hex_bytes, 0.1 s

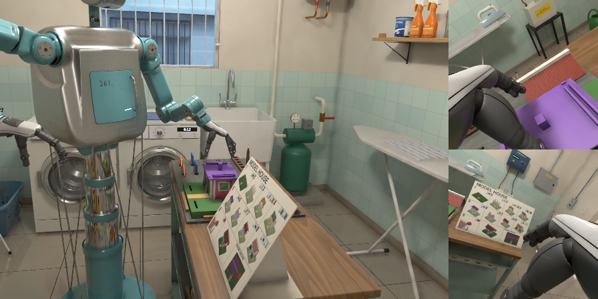R -467 320 984, 33 92 21, 94 -30 -18, 96, tips 15 -12 123, 21 106 124, 4 106 125. L -4 450 1519, 5 97 -23, -98 0 -21, 96, tips 15 9 124, 23 -99 126, 6 -104 126. Base. Camera 1450, 1 27 96, 100 -4 0

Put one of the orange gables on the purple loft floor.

8008008008008008000008008008008008008008008008007438468048037DE7FF3818017E87FD7FF815800800823800800800800
